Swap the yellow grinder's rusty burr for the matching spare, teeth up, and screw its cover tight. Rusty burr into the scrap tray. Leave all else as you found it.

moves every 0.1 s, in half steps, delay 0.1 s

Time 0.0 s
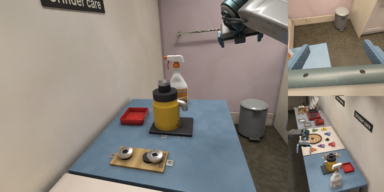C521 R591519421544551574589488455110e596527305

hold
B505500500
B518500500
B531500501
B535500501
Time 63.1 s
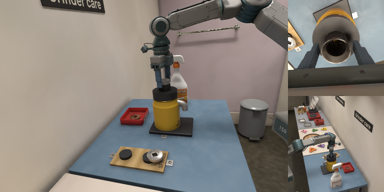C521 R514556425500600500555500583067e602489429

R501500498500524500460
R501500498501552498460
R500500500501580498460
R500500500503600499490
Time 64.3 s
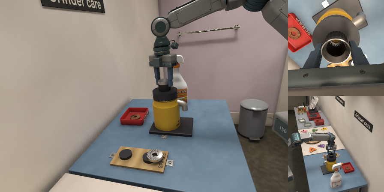C521 R514555425498600501568502427053e600479415

R498502499499612497500
R498504499499612497500
R498504499499612497500
R498504499499612497500e489498483
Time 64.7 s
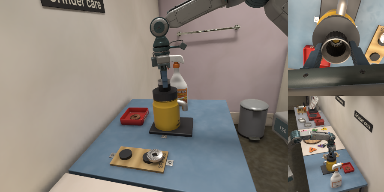C521 R514555425499600501491501400053e599477409

R497504501499612497500
R497504501501610498500
R497504501501610496500
R497504501501612496500
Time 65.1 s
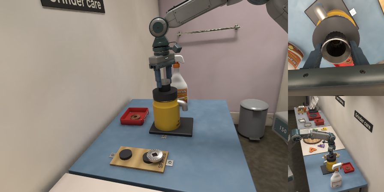C521 R514555425499600500420499440053e597476404

R497504501501612496500
R497506501502612494500e487502482
R499506502502612494500
R499506502500612494500
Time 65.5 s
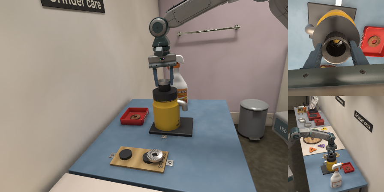C521 R514555425498600500402498519053e596475399

R499506502500612494500
R499506502498612493500
R500506500498612493500
R500506500498608493500
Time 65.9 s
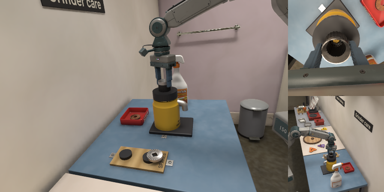C521 R514555425498600501449498586053e594474394

R500506500498588495500e488508493
R500506500497564497500
R500506500497534497500
hold
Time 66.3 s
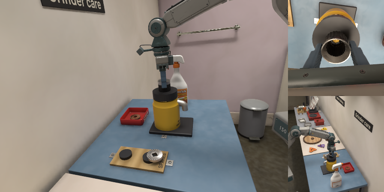C521 R514555426499600501513499599053e592474391

hold
R500504500496472499514
R500504500496440500500
R500504500496410500500
